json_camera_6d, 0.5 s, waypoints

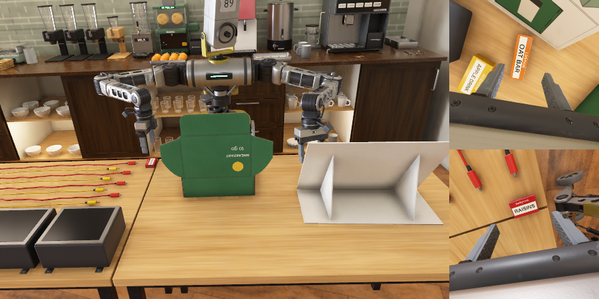R -317 -20 1397, 4 89 46, 12 -46 88, 88. L 320 31 1239, 8 94 33, -96 16 -22, 63. Base. Camera 702, -4 -89 -46
{"right": {"position": [-0.317, -0.020, 1.397], "rotation": [-0.992, -0.019, 0.122, 0.117, -0.457, 0.881], "gripper": 0.088}, "left": {"position": [0.320, 0.031, 1.239], "rotation": [0.258, 0.303, -0.917, -0.963, 0.159, -0.219], "gripper": 0.063}, "base": [0.000, 0.000, 0.000]}

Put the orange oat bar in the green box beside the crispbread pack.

{"right": {"position": [-0.317, -0.019, 1.397], "rotation": [-0.992, -0.019, 0.122, 0.117, -0.458, 0.881], "gripper": 0.088}, "left": {"position": [0.328, 0.031, 1.239], "rotation": [0.263, 0.300, -0.917, -0.961, 0.161, -0.223], "gripper": 0.063}, "base": [0.000, 0.000, 0.000]}
